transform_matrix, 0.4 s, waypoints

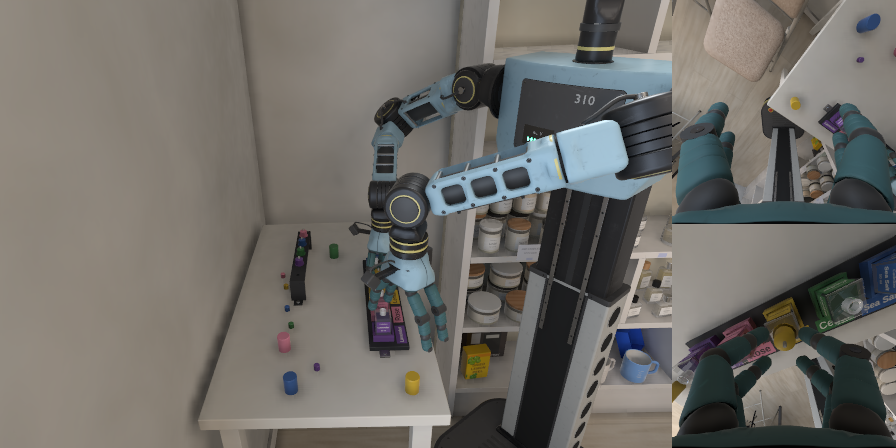R 308 -295 93, 0 0 -100, -88 -47 0, 30, tips 19 -23 131, 19 23 131, -19 22 131, -19 -23 131. L 520 0 243, 0 0 -100, 0 -100 0, 112, tips 19 66 131, 19 -66 131, -19 -66 131, -19 66 131. Base. Camera 958 430 741, -51 -73 -46, -81 59 -4
right matrix: 0.472 -0.882 -0.005 0.308 -0.882 -0.472 0.001 -0.295 -0.003 0.004 -1.000 0.093; gripper: 0.030; thumb: 0.019 -0.023 0.131; index: 0.019 0.023 0.131; middle: -0.019 0.022 0.131; ring: -0.019 -0.023 0.131
left matrix: 1.000 0.000 -0.002 0.520 0.000 -1.000 0.002 0.000 -0.002 -0.002 -1.000 0.243; gripper: 0.112; thumb: 0.019 0.066 0.131; index: 0.019 -0.066 0.131; middle: -0.019 -0.066 0.131; ring: -0.019 0.066 0.131
base: 0.000 0.000 0.000

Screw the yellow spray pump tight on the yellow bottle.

right matrix: 0.999 0.032 0.003 0.299 0.032 -0.999 -0.005 -0.309 0.003 0.005 -1.000 0.094; gripper: 0.029; thumb: 0.019 -0.024 0.131
left matrix: 1.000 0.000 -0.003 0.520 0.000 -1.000 0.001 0.000 -0.003 -0.001 -1.000 0.242
